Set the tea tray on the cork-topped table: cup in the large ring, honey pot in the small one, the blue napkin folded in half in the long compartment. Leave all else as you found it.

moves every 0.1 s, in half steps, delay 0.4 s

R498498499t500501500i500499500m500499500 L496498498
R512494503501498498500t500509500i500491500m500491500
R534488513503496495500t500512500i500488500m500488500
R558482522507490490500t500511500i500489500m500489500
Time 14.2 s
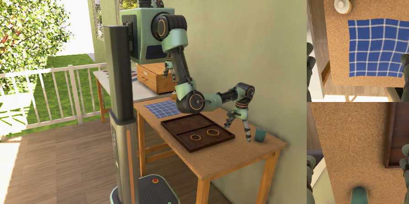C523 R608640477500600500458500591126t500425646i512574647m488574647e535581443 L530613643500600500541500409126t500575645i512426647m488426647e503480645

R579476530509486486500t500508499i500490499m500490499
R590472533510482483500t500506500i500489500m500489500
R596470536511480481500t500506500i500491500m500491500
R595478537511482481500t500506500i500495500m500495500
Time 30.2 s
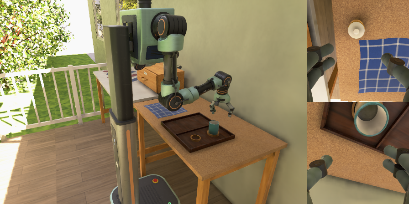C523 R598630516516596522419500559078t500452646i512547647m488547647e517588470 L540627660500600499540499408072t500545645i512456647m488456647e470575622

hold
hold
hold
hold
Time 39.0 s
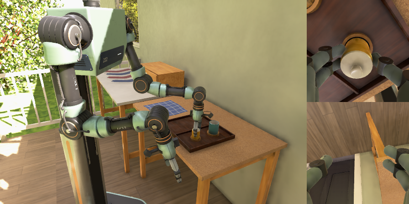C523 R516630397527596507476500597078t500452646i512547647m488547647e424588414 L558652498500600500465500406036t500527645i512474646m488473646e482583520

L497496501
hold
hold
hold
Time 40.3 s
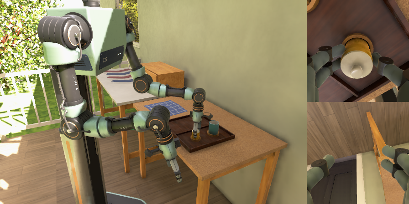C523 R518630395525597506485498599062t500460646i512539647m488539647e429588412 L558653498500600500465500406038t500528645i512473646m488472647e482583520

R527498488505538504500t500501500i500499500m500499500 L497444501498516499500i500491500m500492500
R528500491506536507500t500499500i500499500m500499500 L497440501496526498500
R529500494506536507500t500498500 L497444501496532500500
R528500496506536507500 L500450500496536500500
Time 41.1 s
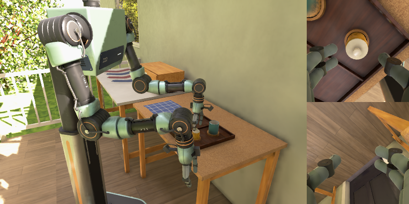C523 R531631389517598502540491591051t500465645i512534647m488534647e446585408 L558638498500600497447498415062t500540645i512461646m488461647e481584521

R524500511506538507500 L511494463496536498500
R522500515506536507500 L512496464496536498500
R520500518506536507500 L510498465496536498500
R519500520506536505500 L511500463496538498500
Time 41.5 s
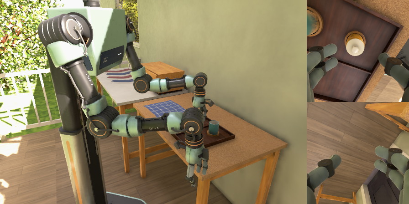C523 R537631390514599503561489579051t500466645i512533647m488533647e452583408 L559631496500600495427496431063t500541645i512461646m488461647e483583520

R518500519505536504500 L510502465496536498500
R519500522504536506500 L512502464496536498500
R517500525506536507500 L511502463496536498500
R517500525506536505500 L513502462496538498500
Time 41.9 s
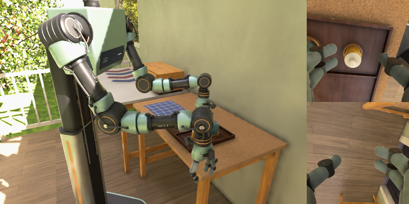C523 R542632393509600504581491558051t500466645i512533647m488533647e460580410 L562631487499600492411495454063t500541645i512461646m488461647e486581514

R515500525506536505500 L513504462496536498500
R517500525506536507500 L512504459494538499500
R517500525506536507500 L512502459495536497500
R516500527506536505500 L513502458496534498500
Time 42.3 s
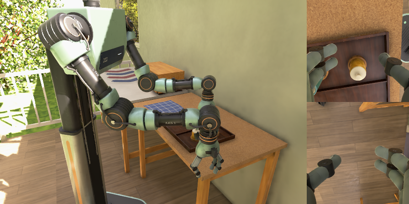C523 R546632397505600506594493534051t500466645i512533647m488533647e465577412 L565632479497599490402495481063t500541645i512461646m488461647e490578509

R517500530506536505500 L513502458496532498500
R517500530506536507500 L509502467496524498500
R521500532506534507500 L504500482498512499500
R516500527505528504500
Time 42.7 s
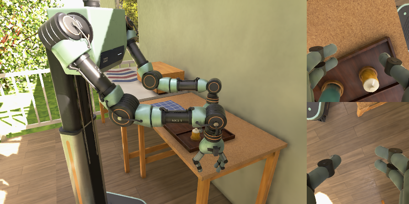C523 R550633403502600509600497507051t500466645i512533647m488533647e471574413 L568633470495599488400496509063t500541645i512461646m488461647e496573504

R507498514502514501500
hold
hold
hold
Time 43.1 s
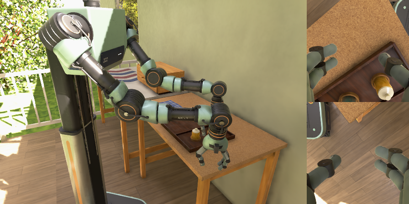C523 R555634409500599513598503480051t500466645i512533647m488533647e476569414 L570634463493599488404496526063t500541645i512461646m488461647e501569500

hold
hold
R496498500
R496496500
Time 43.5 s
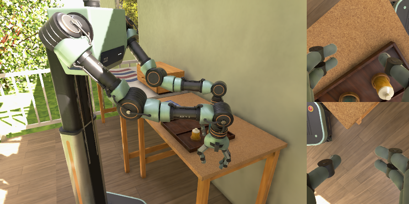C523 R556634411500599514596503474051t500466645i512533647m488533647e477569415 L570634463493599487404497526063t500541645i512461646m488461647e500569500

hold
hold
hold
B500501502
B498507509
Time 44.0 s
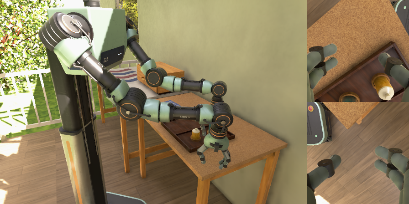C523 R556634411500599514596503474051t500466645i512533647m488533647e477569415 L571634463493599487404497526063t500541645i512461646m488461647e500569500

B494515520
B490524532
B486532544
B483540555
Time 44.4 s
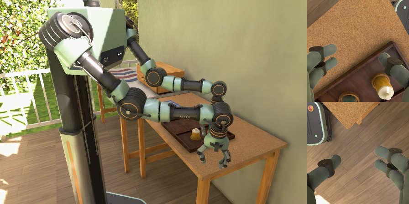C523 R556634412500599514597503474051t500466645i512533647m488533647e477569415 L571634464493599488403497526063t500541645i512461646m488461647e500569501

B481545561
B478550568
B476553574
B475555578
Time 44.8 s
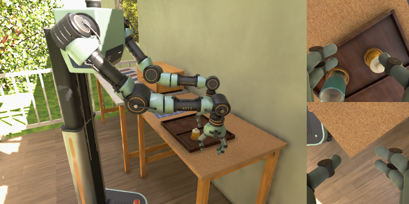C523 R561634438499599515599503485051t500466645i512533647m488533647e481569430 L569634492494599487401496515063t500541645i512461646m488461647e496569518

B476554577
B476554576
B477551572
B478548567
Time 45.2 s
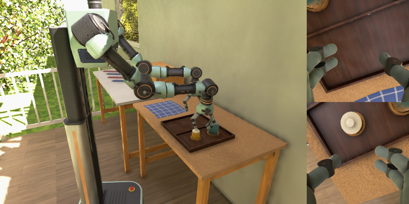C523 R561634492496599514600504506051t500466645i512533647m488533647e484569465 L558634546497599486400496494063t500541645i512461646m488461647e482569554

B481542559
B484536550
B487530543
B491522531
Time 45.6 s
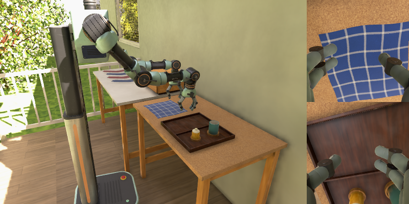C523 R546634554493599512595504531051t500466645i512533647m488533647e478569513 L530634606501599485405496469063t500541645i512461646m488461647e451569598

B495513518
B499505507
hold
hold
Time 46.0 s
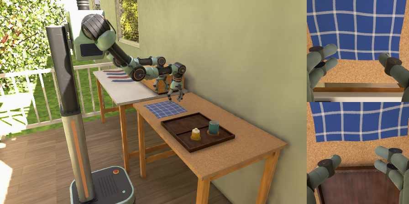C523 R533633582491599511591503542051t500466645i512533647m488533647e471569531 L511634631503599486409497458063t500541645i512461646m488461647e435569613

hold
hold
hold
hold
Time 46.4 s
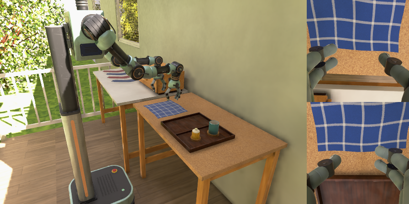C523 R532634586491599511590503544051t500466645i512533647m488533647e470569537 L508634635503599486410497456063t500541645i512461646m488461647e431568617

hold
hold
hold
R498500499 L498500499
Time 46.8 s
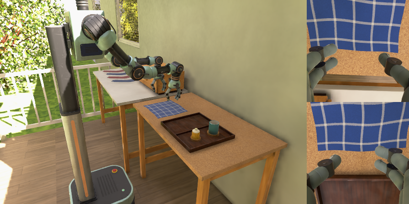C523 R531633586491599511590503544051t500466645i512533647m488533647e469569536 L508634635503599486410497456063t500541645i512461646m488461647e431569617

R496508498e504508502 L496508498e503508503
R496524498e504526502 L496524500e503526503
R496540498e504538500 L496540498e503538503
R498546499e506538501 L498546499e505538504
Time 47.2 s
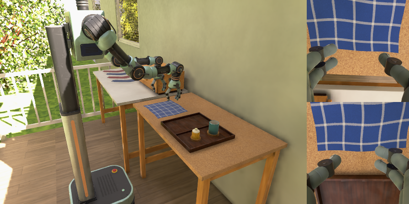C523 R532634586491599511590503544051t500466645i512533647m488533647e470569536 L508634635503599486410497456063t500541645i512461646m488461647e431569617

R500544500e506538501 L498546499e505538504
R498532499e504538502 L498534499e504538502
R496518498e504528502 L498516499e504528502
hold
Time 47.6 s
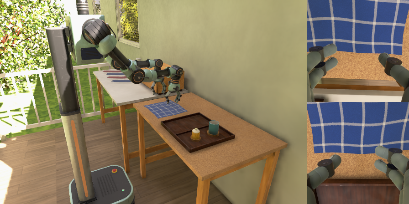C523 R531642586491599511590503544051t500466645i512533647m488533647e470576536 L508642635503599486410496456063t500541645i512461646m488461647e431576617

hold
hold
hold
R498502499 L498502499t500499500i500501500m500501500
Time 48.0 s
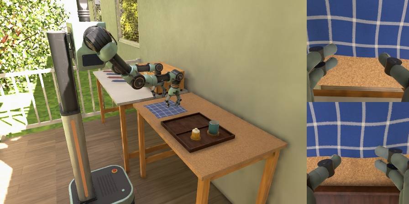C523 R531647586491599511590503544051t500466645i512533647m488533647e469583536 L508647635503599486410496456063t500541645i512461646m488461647e431583617

R499516502497500497500 L501518498504500500500t500495500i500505500m500505500
R499534506492500494500 L503534497510500502500
R499548511489500490500 L505548494514500504500t500499500i500501500m500501500
R500556509488500488500 L506554496518500504500t500494499i500505499m500505499
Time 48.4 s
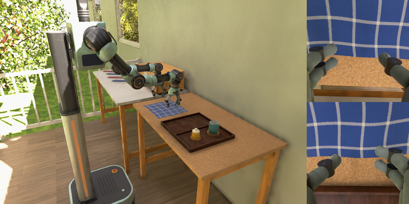C523 R531647586491599511590503544051t500466645i512533647m488533647e469582536 L508647635503599486410497456062t500540645i512461646m488461647e431582617

R497546505489500490500 L503546497514502502500t500498500i500502500m500502500
R497530503493500492500 L499530497509502500500t500494500i500505500m500505500
R498512499 L496512498504500500500t500501501i500500501m500500501
hold
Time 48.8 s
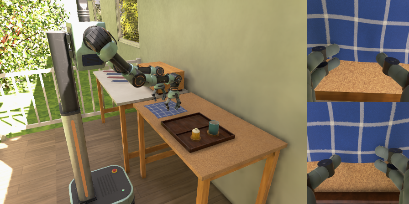C523 R532656588496600505590502544051t500466645i512533647m488533647e470580539 L509656634501600494410498456055t500537645i512465646m488464647e433580616

Lt500502500m500499500
R496500498 L496500498500500500500i500499500
hold
R496502498 L496502498
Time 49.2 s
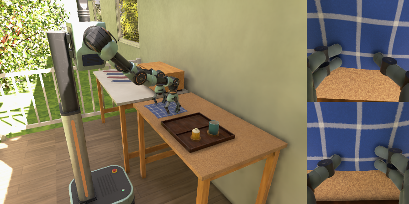C523 R532662588501600500590499544051t500466645i512533647m488533647e472578542 L510662635500600500410500456049t500533646i512468647m488467647e436577616

R496504498 L496504498
Rm500501500
R496506498 L496504498
Li500498500
hold
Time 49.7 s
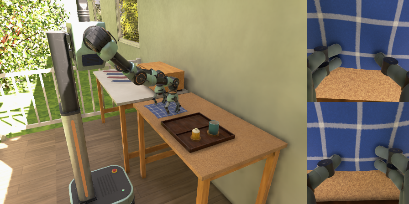C523 R532662588501600500590499544051t500465645i512533647m488533646e472578542 L510662634501600500410501456050t500534645i512467646m488467646e436577615

Lm500499501
Rt500500501
Rt500504500i500496500m500497500 Lt500496501i500503501m500503501
Rt500512500i500488500m500489500 Lt500488500i500511500m500511500
Rm500488500 Li500512500m500512500
Rt500499500i500501500m500488500 Lt500501500i500512500m500505500
Ri500503500m500488500 Li500512500m500498500
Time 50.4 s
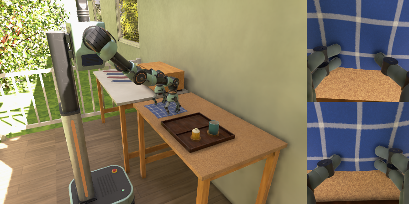C523 R532662588501600500590499544051t500465645i512533646m488533646e472577542 L510662634501600500410501456051t500534645i512467646m488467646e436577616

R495506496t500507498i500494499m500498499 Lt500492498i500503499m500505499
R494506495499500502500t500514497i500489498m500496498 Lt500485496i500505497m500509498
Rt500519495i500486497m500493497 L492506498t500480494i500508496m500513497
Ri500485497m500493497 Lt500486496m500514497
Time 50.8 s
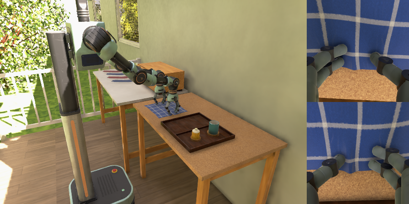C523 R532662588501600500590499544037t500471645i512530647m488521647e472577542 L510662635501600500410501456036t500528646i512479647m488471647e437577616

Rt500509498i500486498m500493498 Lt500492498i500506499m500513498
Ri500489498m500495499 Lt500504505i500498503m500495502
Rt500504500i500490499m500495500 Lt500505505i500498503m500492502
Rt500504500i500492499m500495500 Lt500504502m500500501
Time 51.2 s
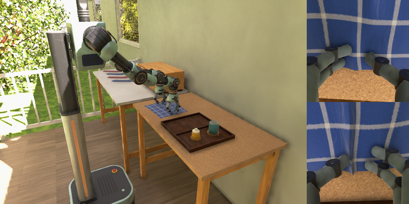C523 R533662589501600501590499544018t500485642i512525645m488516644e472577542 L510662635501600500410501456016t500514641i512485644m488476645e437577616

Rt500504499i500493499 Lt500495498i500504499m500507499
Rt500505499i500493499m500495499 Lt500489495i500509497m500512498
R498498499500500500500t500504499i500494499m500496499 L498498499500500500500t500490496
Rt500503499i500494499m500496499 Lt500493498i500506498m500511498
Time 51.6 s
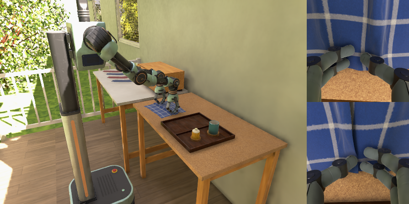C523 R532662588501600500590499544005t500491641i512516644m488510643e472577542 L510662635501600500410501456012t500512644i512487645m488479645e436577616

Rt500503499i500495499m500496499 Lt500496499i500504499m500507498
Rt500503499 Lt500496499i500505499m500505499
Rt500504499m500496499 Lt500496499
Rt500501501i500500501m500498500 Lt500513505i500492503m500495504
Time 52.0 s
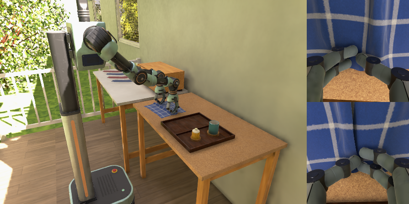C523 R532662588500600500590499544000t500496640i512509643m488505643e472577542 L510662635501600500410501456000t500504640i512493643m488487644e436577616

Rt500499501i500501501m500500501 L497494501t500517505i500487503m500490504
R498494499t500490503i500509502m500509502 L498486499t500520504i500484502m500482503
R498492499t500480504i500520503m500516503 L496480498t500523502i500478501m500477501
R497488497t500473504i500523503m500522503 L493478497m500483500
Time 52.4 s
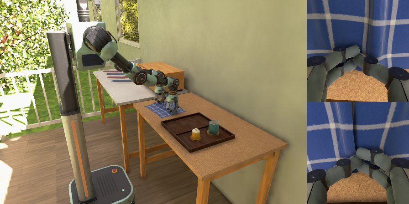C523 R532662588500600500590500544000t500497640i512506643m488504643e472577542 L510662635501600500410501456000t500502641i512494644m488492643e436577616

R497486497t500478502i500519501m500522501 L491482496t500511500
R496484498 L491486496
R496482498t500494500m500509500 L491490496m500499500
R496484498 L493494497
